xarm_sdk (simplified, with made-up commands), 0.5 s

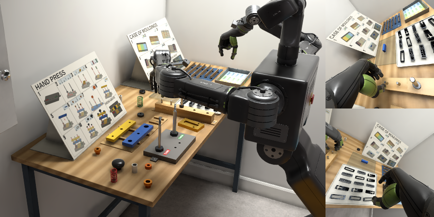R 343 -420 231, 0 1 -100, 94 -34 -1, 27, tips 15 18 125, 15 76 126, 7 44 74, -10 40 66, -21 39 60. L 552 -195 89, 0 0 -100, -50 86 0, 20, tips 15 -29 124, 21 -64 125, 4 -64 125, -12 -65 122, -28 -67 109. Base. Camera -176 1340 828, 39 -81 -43, -90 -44 2
right.set_servo_cartesian([343.5, -420.4, 231.0, -179.7, -0.6, 69.8])
right.set_gripper_position(236)
right.move_thumb(15.1, 18.0, 124.7)
right.move_index(15.1, 75.5, 125.7)
right.move_middle(6.5, 43.9, 74.3)
right.move_ring(-9.9, 39.9, 65.8)
right.move_little(-21.5, 38.8, 59.8)
left.set_servo_cartesian([552.4, -194.5, 89.2, -179.8, 0.2, -149.8])
left.set_gripper_position(175)
left.move_thumb(15.0, -29.3, 124.3)
left.move_index(21.1, -64.1, 125.2)
left.move_middle(3.9, -64.1, 125.0)
left.move_ring(-12.3, -65.0, 121.8)
left.move_little(-28.1, -66.6, 109.3)
base.move(0.0, 0.0, 0.0)

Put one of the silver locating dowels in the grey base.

right.set_servo_cartesian([343.4, -420.4, 231.1, -179.7, -0.6, 69.8])
right.set_gripper_position(239)
right.move_thumb(15.7, 17.9, 124.5)
right.move_index(15.0, 75.8, 125.6)
right.move_middle(5.7, 43.9, 73.7)
right.move_ring(-10.1, 40.0, 65.1)
right.move_little(-20.9, 38.8, 59.1)
left.set_servo_cartesian([550.9, -192.6, 81.5, -179.9, 0.2, -149.8])
left.set_gripper_position(178)
left.move_thumb(14.6, -29.8, 124.6)
left.move_index(21.3, -64.1, 125.8)
left.move_middle(3.9, -64.2, 125.7)
left.move_ring(-12.3, -64.4, 121.8)
left.move_little(-28.0, -66.5, 109.3)
base.move(0.0, -0.1, 0.0)
